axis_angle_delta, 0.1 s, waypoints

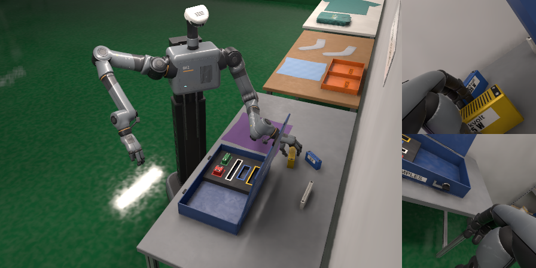R 452 -423 150, 0 1 -100, 96 26 1, 44, tips 17 16 123, 26 77 125, 6 77 124, -13 40 67. L 565 387 51, 19 30 -94, -51 -78 -35, 47, tips 17 -15 123, 26 -78 125, 6 -78 125, -13 -40 67. Base. Camera 1790 -505 1237, -77 24 -59, 31 95 -2

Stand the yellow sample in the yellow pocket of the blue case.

right position: 0.0 0.0 0.0; rotation: 0.67 -0.26 -0.69 0.1; gripper: 4.4; thumb: 0.0 0.0 0.0; index: 0.0 -0.1 0.0; middle: 0.0 0.0 0.0; ring: 0.0 0.0 0.0
left position: 0.0 0.0 0.0; rotation: -0.52 -0.26 0.82 0.5; gripper: 3.7; thumb: 0.0 -0.5 0.0; index: 0.0 0.4 0.0; middle: 0.0 0.6 0.0; ring: 0.0 0.0 -0.1
